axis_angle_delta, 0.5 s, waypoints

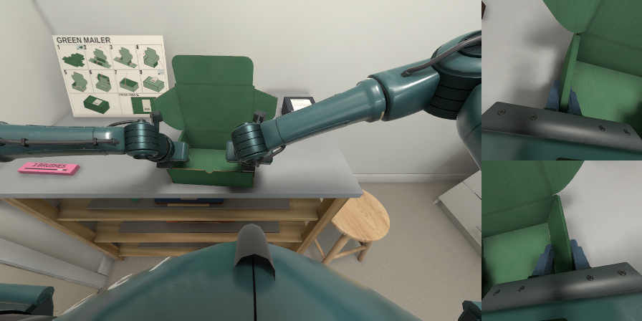R 479 -2 47, 58 -1 -81, -2 -100 -1, 34. L 489 216 30, 57 0 -82, 0 -100 0, 10. Base. Head 3 47. Camera 108 4 436, 68 4 -73, 5 -100 0

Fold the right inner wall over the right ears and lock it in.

right position: 0.3 -1.3 -0.6; rotation: -0.77 -0.31 -0.56 1.4; gripper: 1.4
left position: 0.1 0.1 -0.4; rotation: 0.45 -0.83 0.32 1.3; gripper: 0.9
base: 0.0 0.0 0.0
